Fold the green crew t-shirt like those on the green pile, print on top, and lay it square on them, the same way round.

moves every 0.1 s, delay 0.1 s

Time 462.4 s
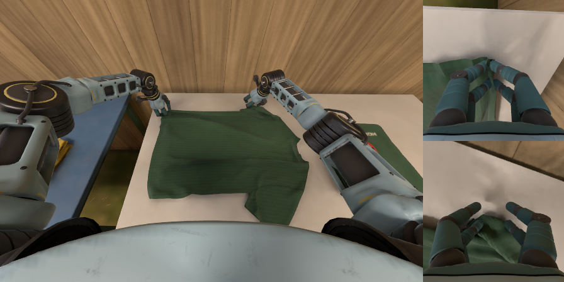C558 R556635398494592540596494528038t519473631i519528631m481527631r481473631e575572301 L441634382509597521501479598000t519500629i519488633m481493632r481504631e413551303 E500558

Rt500504500i500495500m500495500r500505500
Rt500504500i500495500m500495500r500505500
Rt500504500i500495500m500495500r500505500
Rt500504500i500495500m500495500r500505500
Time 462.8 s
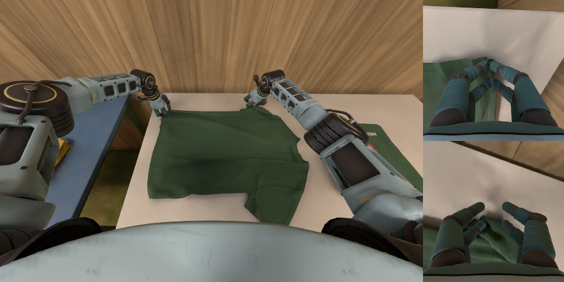C558 R556635398493591541596495528026t519479631i519521631m481521631r481479631e576572301 L441634382509597521501479598000t519500629i519488633m481493632r481504631e413551303 E500558

Rt500504500i500495500m500495500r500505500
Rt500504500i500495500m500494500r500505500
Rt500504500i500495500m500494500r500505500
Rt500504500i500495500m500494500r500505500
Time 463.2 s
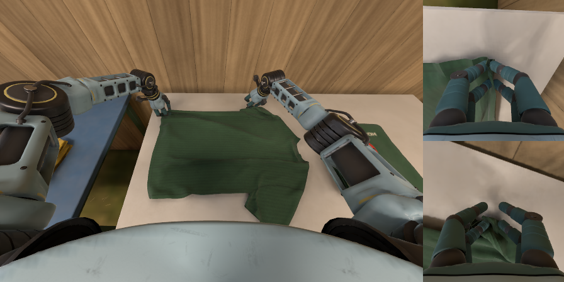C558 R556635398493591541596495528016t519484631i519516631m481516631r481485631e576572301 L441634382509597521501479598000t519500629i519488633m481493632r481504631e413551303 E500558

Rt500504500i500495500m500494500r500505500
Rt500504500i500495500m500494500r500505500
Rt500504500i500495500m500494500r500505500
Rt500504500i500495500m500494500r500505500
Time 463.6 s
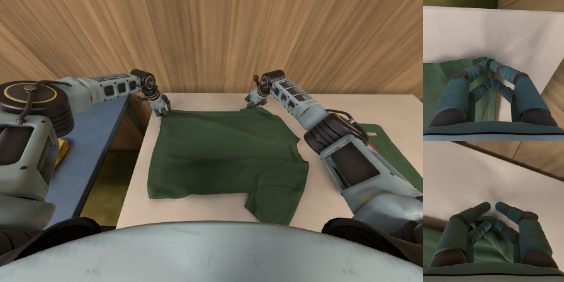C558 R556635398493591540596495528005t519489631i519510631m481509631r481490631e576572301 L441634382509597521501479598000t519500629i519488633m481493632r481504631e413551303 E500558

Rt500504500i500495500m500493499r500506499
Rt500504500i500495500m500492499r500507499
Rt500505500i500495500m500496498r500506499
Rt500505500i500494499m500496498r500504498
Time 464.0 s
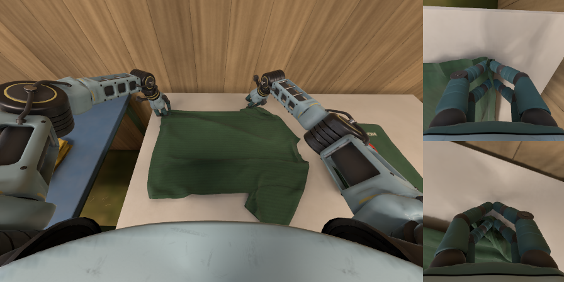C558 R556635398493591540596495528000t519493631i519506632m481507633r481491633e576572301 L441634382509597521501479598000t519500629i519488633m481493632r481504631e413551303 E500558

Rt500506500i500494499
Rt500505498i500492497m500490496r500509496
Rt500514492i500478488m500476488r500524488
Rt500524484i500463473m500462474r500538474
Rt500530477i500456460m500454460r500546461
Rt500529479r500546461
hold
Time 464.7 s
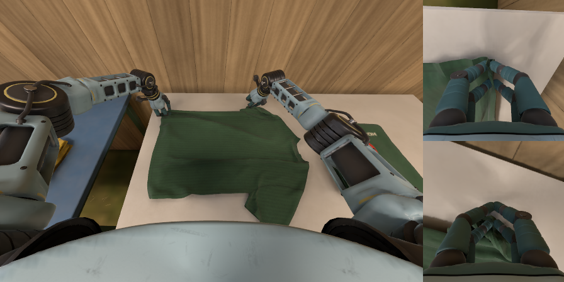C558 R556635398493591540596495528000t519497630i519505633m481507633r481491633e576572301 L441634382509597521501479598000t519500629i519488633m481493632r481504631e413551303 E500558

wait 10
R501495499
R503491500
R505487501
R505486502
R505485502
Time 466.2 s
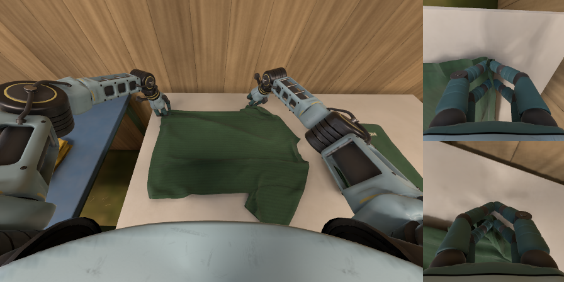C559 R557632399493591541596495528000t519497630i519505633m481507633r481491633e576571301 L441634382509597521501479598000t519500629i519488633m481493632r481504631e413551303 E500558

R505486502500500499500
R505486502
R505486502
R505486502
